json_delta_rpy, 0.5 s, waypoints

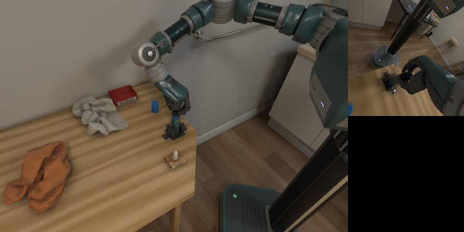R 494 -49 929, 0 1 -100, -98 21 0, 22, tips 16 29 123, 25 66 125, 5 66 125, -11 42 56, -22 42 51. Base. Camera 434 526 1469, 8 -70 -71, -99 -15 4

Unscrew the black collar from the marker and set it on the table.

{"arm": {"position": {"x": -1.5, "y": 1.9, "z": -0.2}, "rotation": {"roll": -0.3, "pitch": -0.1, "yaw": 65.0}, "grip": 0.08, "thumb": {"thumb_x": 0.4, "thumb_y": 32.5, "thumb_z": -14.1}, "index": {"index_x": -3.1, "index_y": -15.9, "index_z": -5.0}, "middle": {"middle_x": 0.2, "middle_y": -15.5, "middle_z": -6.7}, "ring": {"ring_x": 0.7, "ring_y": -0.4, "ring_z": 0.4}, "little": {"little_x": 0.8, "little_y": -0.9, "little_z": 0.6}}, "base": {"forward": 0.0, "left": 0.3, "turn_left": 0.0}}
